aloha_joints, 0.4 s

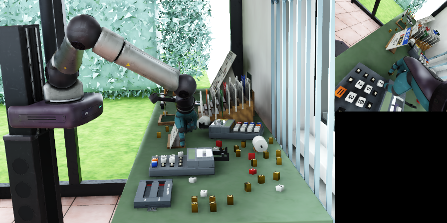R joints 49 66 57 95 -22 54 -96, 485 19 80, 1 -2 -100, -23 97 -2, 22, tips 15 21 124, 16 71 126, 6 44 67, -10 41 59, -22 40 53. Torso joints 719. Base. Camera 829 -1436 501, -25 95 -21, 97 25 -5
[0.852, 1.156, 1.001, 1.662, -0.388, 0.939, -1.676, 0.23, 0.015, 0.021, 0.124, 0.016, 0.071, 0.126, 0.006, 0.044, 0.067, -0.010, 0.041, 0.059, -0.022, 0.040, 0.053, 0.719, 0.000, 0.000, 0.000]

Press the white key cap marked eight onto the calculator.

[0.509, 1.145, 0.966, 1.577, -0.473, 0.952, -1.596, 0.26, 0.015, 0.019, 0.124, 0.015, 0.074, 0.125, 0.006, 0.043, 0.074, -0.010, 0.040, 0.064, -0.022, 0.039, 0.058, 0.719, 0.000, 0.000, 0.000]
